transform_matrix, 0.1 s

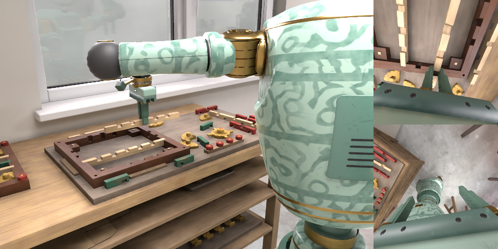R 346 -168 303, 0 -1 -100, 0 -100 1, 110. L 345 522 91, 1 0 -100, 82 57 0, 13. Base. Camera -698 349 438, 94 2 -33, 2 -100 -1
right matrix: 1.000 -0.001 0.000 0.346 -0.001 -1.000 -0.008 -0.168 0.000 0.008 -1.000 0.303; gripper: 0.110
left matrix: -0.573 0.819 0.007 0.345 0.819 0.573 -0.005 0.522 -0.008 0.003 -1.000 0.091; gripper: 0.013
base: 0.000 0.000 0.000

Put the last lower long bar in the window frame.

right matrix: 1.000 -0.001 0.000 0.346 -0.001 -1.000 -0.009 -0.168 0.000 0.009 -1.000 0.303
left matrix: -0.608 0.794 0.002 0.303 0.794 0.608 0.000 0.569 -0.001 0.002 -1.000 0.090; gripper: 0.000
